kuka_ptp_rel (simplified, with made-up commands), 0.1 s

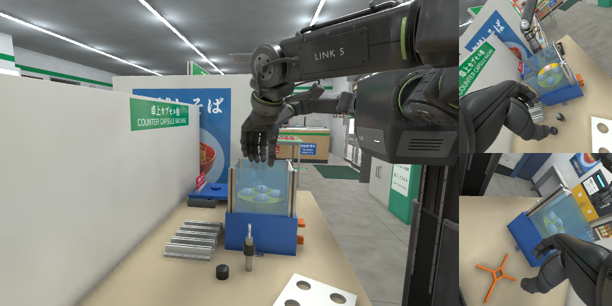R joints 103 61 -124 109 122 -45 -80, 445 -208 912, 18 -2 -98, -23 97 -7, 44, tips 13 11 104, 19 68 105, 5 68 105, -8 34 56, -18 32 50. L joints 120 76 -116 120 117 -60 -31, 415 235 1053, -5 1 -100, -37 93 3, 44, tips 13 -11 104, 18 -68 105, 4 -68 105, -11 -68 102, -23 -70 92. Torso joints 729. Base. Camera 412 766 1142, 15 -98 -14, -99 -15 1

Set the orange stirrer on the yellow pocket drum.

R: PTP_REL {A1 -2.47, A2 -0.06, A3 0.31, A4 -1.13, A5 -0.27, A6 2.59, A7 3.76}
R: GRIP(44.3)
L: PTP_REL {A1 0.11, A2 0.33, A3 0.17, A4 -0.15, A5 0.47, A6 -0.49, A7 -1.27}
L: GRIP(43.4)
SET_torso({t1 -1.5})
